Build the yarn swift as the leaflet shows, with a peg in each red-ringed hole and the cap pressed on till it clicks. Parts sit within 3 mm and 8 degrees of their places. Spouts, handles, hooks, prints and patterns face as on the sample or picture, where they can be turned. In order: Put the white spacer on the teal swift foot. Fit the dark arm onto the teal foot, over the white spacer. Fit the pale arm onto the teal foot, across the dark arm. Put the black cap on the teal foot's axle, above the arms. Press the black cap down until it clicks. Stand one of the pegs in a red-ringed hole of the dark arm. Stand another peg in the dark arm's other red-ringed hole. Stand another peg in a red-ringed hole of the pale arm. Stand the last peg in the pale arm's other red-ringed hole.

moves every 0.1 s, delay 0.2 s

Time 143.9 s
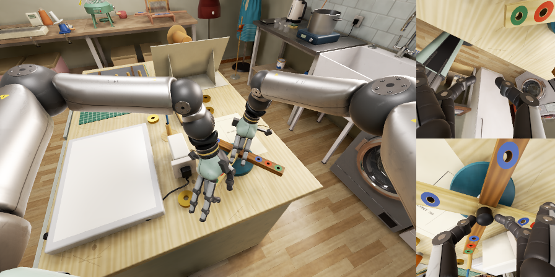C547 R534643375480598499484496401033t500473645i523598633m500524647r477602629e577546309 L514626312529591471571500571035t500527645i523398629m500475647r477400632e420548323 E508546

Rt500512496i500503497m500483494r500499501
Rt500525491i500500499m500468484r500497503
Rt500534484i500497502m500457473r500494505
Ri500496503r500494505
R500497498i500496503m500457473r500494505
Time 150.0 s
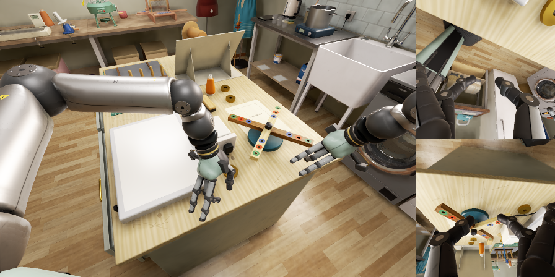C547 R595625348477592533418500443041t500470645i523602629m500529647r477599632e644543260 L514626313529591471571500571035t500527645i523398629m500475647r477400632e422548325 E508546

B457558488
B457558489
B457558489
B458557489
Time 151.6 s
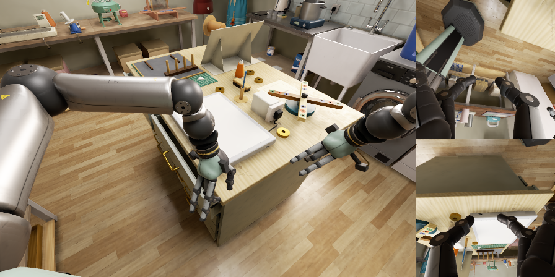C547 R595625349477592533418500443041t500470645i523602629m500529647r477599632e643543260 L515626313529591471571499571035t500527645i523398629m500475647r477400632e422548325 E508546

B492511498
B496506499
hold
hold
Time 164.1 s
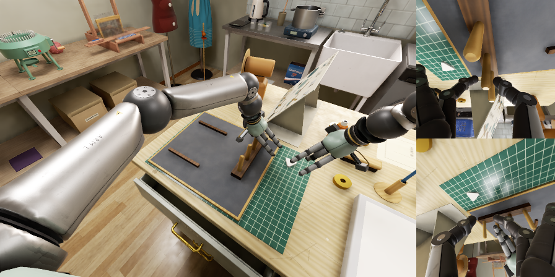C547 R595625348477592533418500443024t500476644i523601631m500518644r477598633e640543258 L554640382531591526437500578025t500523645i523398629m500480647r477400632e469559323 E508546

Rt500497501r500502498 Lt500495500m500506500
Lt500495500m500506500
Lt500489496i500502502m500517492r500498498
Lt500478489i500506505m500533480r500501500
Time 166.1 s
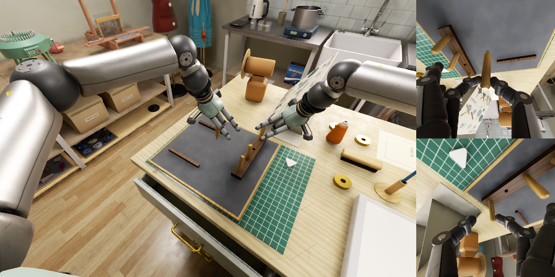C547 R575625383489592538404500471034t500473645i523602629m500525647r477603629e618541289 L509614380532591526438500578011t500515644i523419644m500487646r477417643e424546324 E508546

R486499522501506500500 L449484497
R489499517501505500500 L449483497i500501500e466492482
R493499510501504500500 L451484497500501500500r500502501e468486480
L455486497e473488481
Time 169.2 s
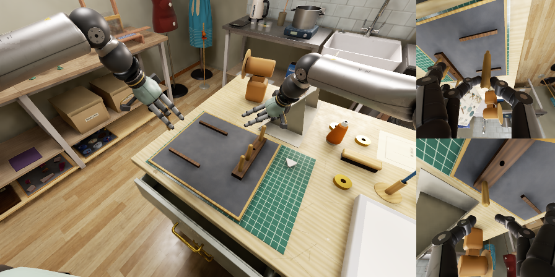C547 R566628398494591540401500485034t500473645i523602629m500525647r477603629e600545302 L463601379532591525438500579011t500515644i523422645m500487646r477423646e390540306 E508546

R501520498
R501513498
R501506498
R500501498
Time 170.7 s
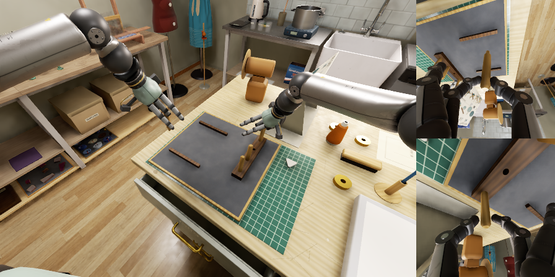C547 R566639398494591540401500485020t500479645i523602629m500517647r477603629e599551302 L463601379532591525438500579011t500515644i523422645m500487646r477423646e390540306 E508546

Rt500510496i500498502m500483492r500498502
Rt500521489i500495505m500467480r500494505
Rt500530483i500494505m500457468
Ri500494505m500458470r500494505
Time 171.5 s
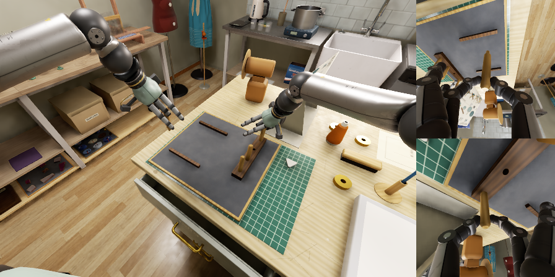C547 R566638397494591540401500485011t500484644i523596635m500513646r477596635e599551302 L463601379532591525438500579011t500515644i523422645m500487646r477423646e390540305 E508546

R477467484498487500500i500495503r500493504
R468468480498484499500
R463470477499483499500i500496502r500494503e494479499
R460472476499482500500i500496502
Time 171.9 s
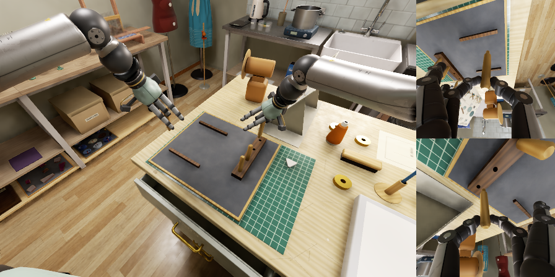C547 R560625394490592538403500474011t500484644i523589640m500513646r477587641e600543301 L463601379532591525438500579011t500515644i523422645m500487646r477423646e390540305 E508546

R460473475500482501500i500496502r500495502
R461474475500482501500i500496502r500496502
R464476476500483501500
R466477478501484501500i500497501
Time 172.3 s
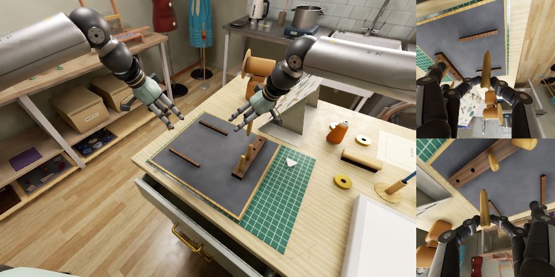C547 R543613384480592534414500449011t500484644i523584643m500513646r477581644e600534300 L463601379532591525438500579011t500515644i523422645m500487646r477423646e390540306 E508546

R472481481501487501500
R476483484501489501500i500497501
R483488488500492501500
hold
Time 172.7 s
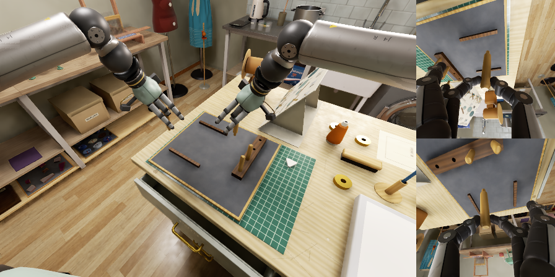C547 R528603375472592529428500431011t500484644i523580644m500513646r477578645e598529299 L463601379532591525438500579011t500515644i523422645m500487646r477423646e390540306 E508546

hold
hold
hold
hold
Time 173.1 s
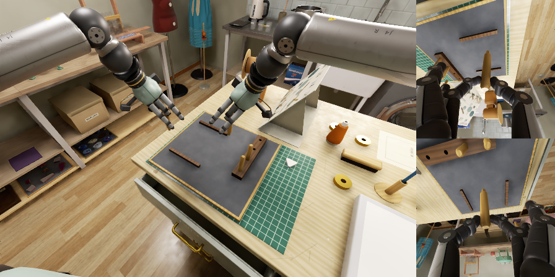C547 R523600373470591527433500426011t500484644i523578645m500513646r477578645e597528299 L463601379532591525438500579011t500515644i523422645m500487646r477423646e390540306 E508546

hold
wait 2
B498497500
B495494501
L503498497500500500500 B493490502
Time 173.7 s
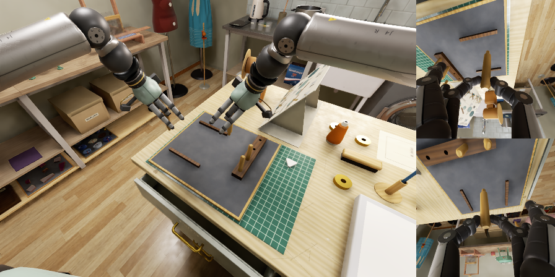C547 R523600373470591527433500426011t500484644i523578645m500513646r477578645e597528299 L463601379532591525438500579011t500515644i523422645m500487646r477423646e390540306 E508546

L503497496 B490487502
B488483502
B485480503
B483477504
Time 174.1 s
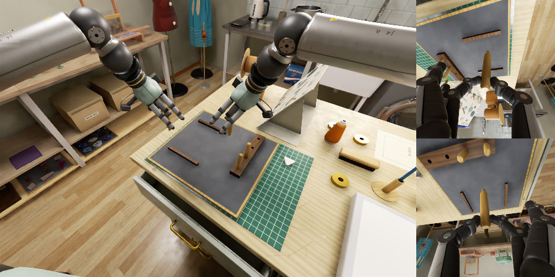C547 R524600372470591527433500426011t500484644i523578645m500513646r477578645e598528298 L464601379532591525438500579011t500515644i523422645m500487646r477423646e391540305 E508546

B481474504
R501499498 B480472505
B477469505
Lt500472485m500544468 B475466505
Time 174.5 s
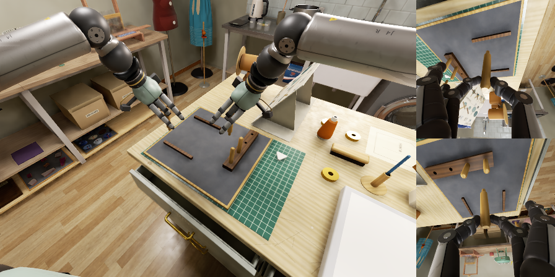C547 R524600372470591527433500426011t500484644i523578645m500513646r477578645e597528299 L464601379532591525438500579011t500515644i523422645m500487646r477423646e390540305 E508546

B473462506
B471460507
B469458507
B467456506
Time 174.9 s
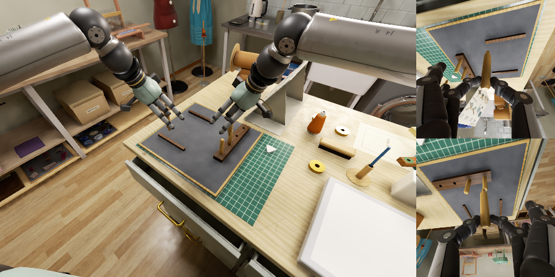C547 R524600372470591527433500426011t500484644i523578645m500513646r477578645e598528299 L464601379532591525438500579011t500515644i523422645m500487646r477423646e391540305 E508546

B465453507
B464451508
B464449508
B462447508
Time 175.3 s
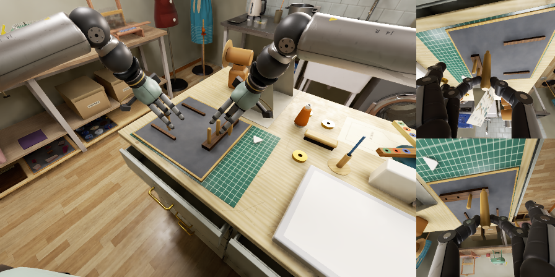C547 R524600373470591527433500426011t500484644i523578645m500513646r477578645e597528299 L463601379532591525438500579011t500515644i523422645m500487646r477423646e390540305 E508546

B460445509
B459445509
B458443509
B458442509
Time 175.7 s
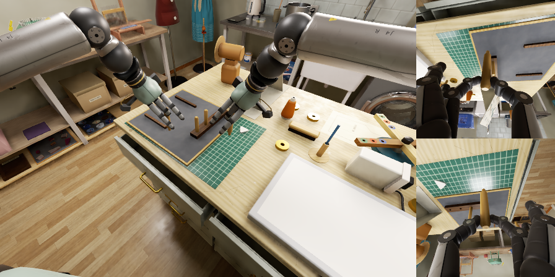C547 R524600373470591527433500426011t500484644i523578645m500513646r477578645e597528299 L463601379532591525438500579011t500515644i523422645m500487646r477423646e390540305 E508546

B457440509
B457441509
B457440510
B457439510
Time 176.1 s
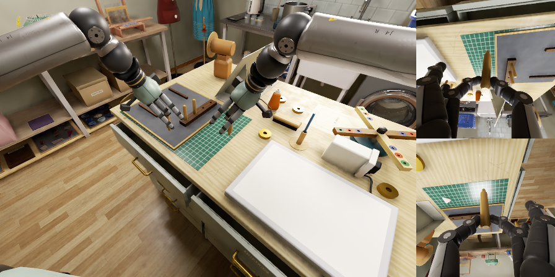C547 R523600373470591527433500426011t500484644i523578645m500513646r477578645e597528299 L463601379532591525438500579011t500515644i523422645m500487646r477423646e390540306 E508546

B456439509
B456440509
B456440510
B456440510
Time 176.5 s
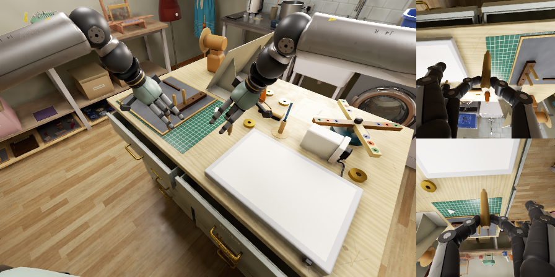C547 R523600373470591527433500426011t500484644i523578645m500513646r477578645e597528299 L463601379532591525438500579011t500515644i523422645m500487646r477423646e390540305 E508546

B457441509
B458442509
B458442509
B459444509
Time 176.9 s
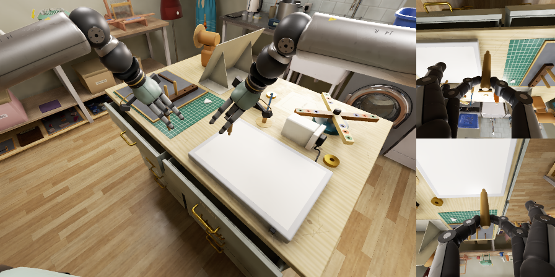C547 R523600373470591527433500426011t500484644i523578645m500513646r477578645e597528300 L463601379532591525438500579011t500515644i523422645m500487646r477423646e390540306 E508546

B460445509
B462447508
B462448508
B463449508
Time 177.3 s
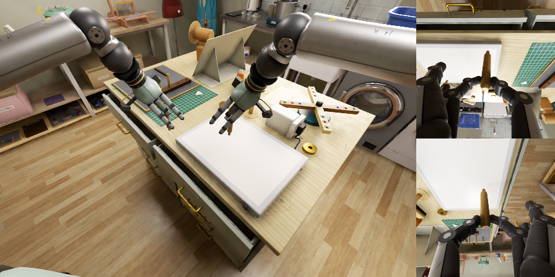C547 R523600373470591527433500426011t500484644i523578645m500513646r477578645e596528299 L463601379532591525438500579011t500515644i523422645m500487646r477423646e390540306 E508546

B465452508
B466454507
B468456507
B470459507
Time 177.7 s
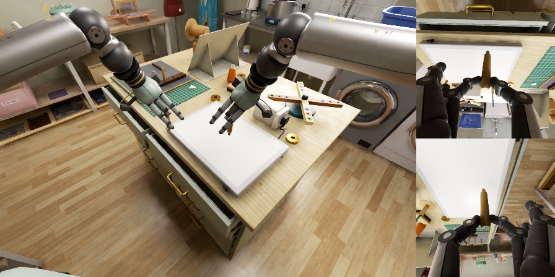C547 R523600373470591527433500426011t500484644i523578645m500513646r477578645e597528300 L463601379532591525438500579011t500515644i523422645m500487646r477423646e390540306 E508546

B471461506
B473463505
B476467505
B478469505
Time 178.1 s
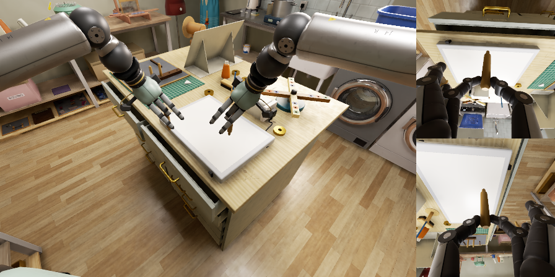C547 R523600373470591527433500426011t500484644i523578645m500513646r477578645e597528299 L463601379532591525438500579011t500515644i523422645m500487646r477423646e390540306 E508546

B480473505
B482475504
B484478503
B486482503
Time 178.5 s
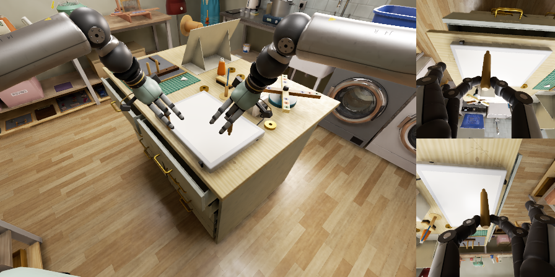C547 R523600373470591527433500426011t500484644i523578645m500513646r477578645e596528300 L463601379532591525438500579011t500515644i523422645m500487646r477423646e389540306 E508546

B489485503
B491488502
B494491501
B496495501
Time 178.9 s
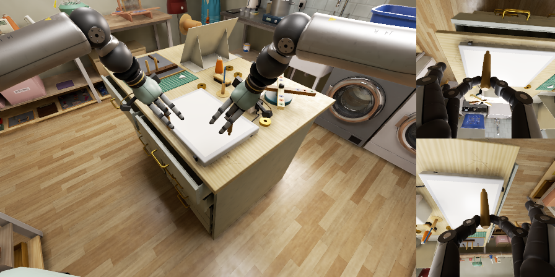C547 R523600373470591527433500426011t500484644i523578645m500513646r477578645e596528300 L463601379532591525438500579011t500515644i523422645m500487646r477423646e390540306 E508546

hold
hold
hold
B501499500
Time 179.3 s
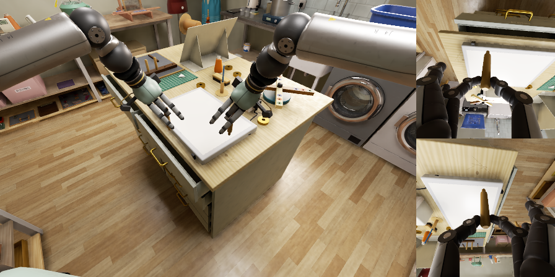C547 R523600373470591527433500426011t500484644i523578645m500513646r477578645e596528300 L463601379532591525438500579011t500515644i523422645m500487646r477423646e390540306 E508546

B504497499
B508494498
B513491498
B518489497
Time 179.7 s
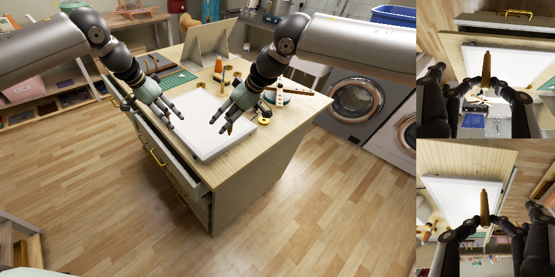C547 R524600373470591527433500426011t500484644i523578645m500513646r477578645e598528299 L463601379532591525438500579011t500515644i523422645m500487646r477423646e391540306 E508546

B523486496
Lm500545467 B527483495
B530480495
B534478494
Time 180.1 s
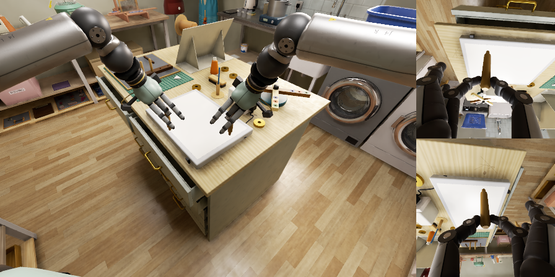C547 R524600373470591527433500426011t500484644i523578645m500513646r477578645e598528301 L464601380532591525438500579011t500515644i523422645m500487646r477423646e392540308 E508546

B537476493
B540474492
B543473492
B546471492
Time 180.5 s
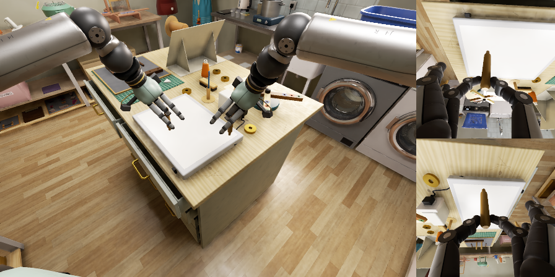C547 R524600373470591527433500426011t500484644i523578645m500513646r477578645e597528300 L464601379532591525438500579011t500516644i523422645m500487646r477423646e391540306 E508546

B548469491
B549468491
B550468491
B551467490
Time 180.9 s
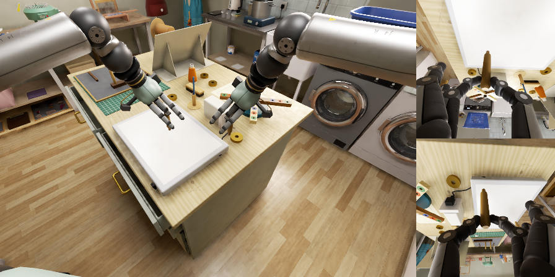C547 R524600373470591527433500426011t500484644i523578645m500513646r477578645e597528299 L464601379532591525438500579011t500516644i523422645m500487646r477423646e391540306 E508546

B551467490
B552466491
B552466491
B551467491
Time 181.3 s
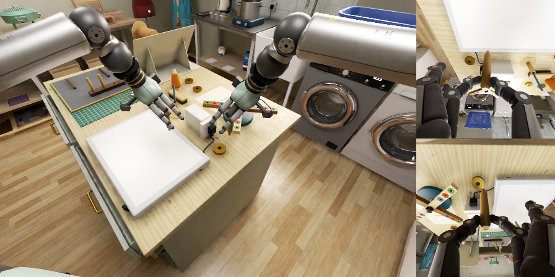C547 R523600373470591527433500426011t500484644i523578645m500513646r477578645e597528299 L463601379532591525438500579011t500516644i523422645m500487646r477423646e390540306 E508546

B550468490
B549469491
B546470491
B544471492
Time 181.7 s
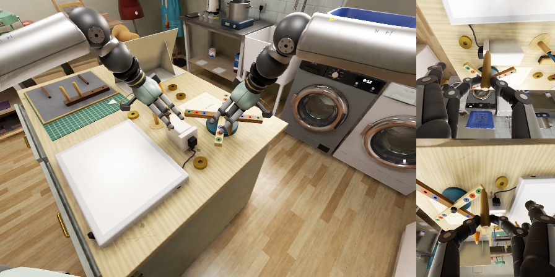C547 R523600373470591527433500426011t500484644i523578645m500513646r477578645e597528299 L463601379532591525438500579011t500516644i523422645m500487646r477423646e390540305 E508546

B542473492
B539475493
B535477494
B532479494
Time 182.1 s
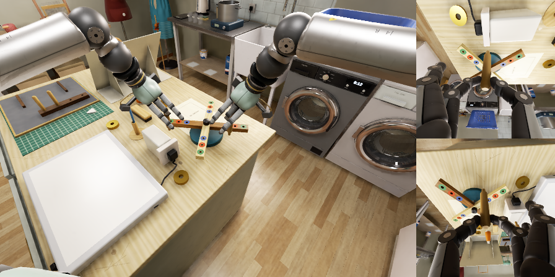C547 R523600372470591527433500426011t500484644i523578645m500513646r477578645e597528299 L463601379532591525438500579011t500516644i523422645m500487646r477423646e390540305 E508546

B528482494
B524485495
B521487497
B516490498
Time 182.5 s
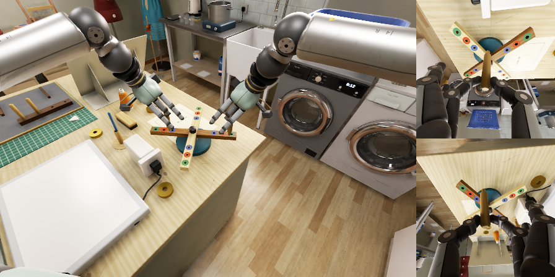C547 R523600372470591527433500426011t500484644i523578645m500513646r477578645e596528298 L463601379532591525438500579011t500516644i523422645m500487646r477423646e389540305 E508546

B511493498
B507496498
hold
hold
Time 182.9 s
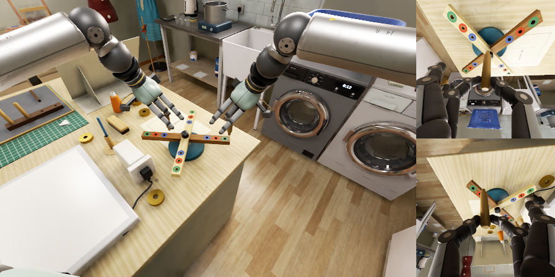C547 R523600372469591527433499426011t500484644i523578645m500513646r477578645e596528298 L463601378532591525438500579011t500516644i523422645m500487646r477423646e389540305 E508546

R499500499 L498500499500499500500
R497506505 L492505504500496500500
R495513513 L484512510500492500500
R493519520 L476518515499489501500
